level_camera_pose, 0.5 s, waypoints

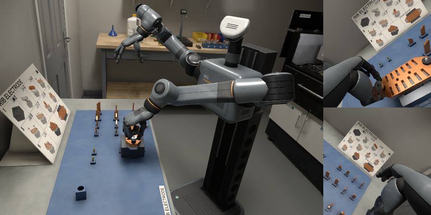R -128 344 1159, 0 100 0, -97 0 -23, 96, tips 17 -13 122, 29 106 123, 6 107 125, -18 107 121. L -60 524 767, 2 100 0, 97 -2 24, 9, tips 17 -28 124, 25 -62 124, 6 -44 67, -13 -41 59. Base. Camera 650, 4 45 89, 100 -9 0
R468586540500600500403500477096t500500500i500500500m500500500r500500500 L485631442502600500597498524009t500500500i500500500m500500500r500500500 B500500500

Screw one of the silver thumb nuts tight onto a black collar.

L484631442500600500586500448000t500489497i499507498m500499497r500499498
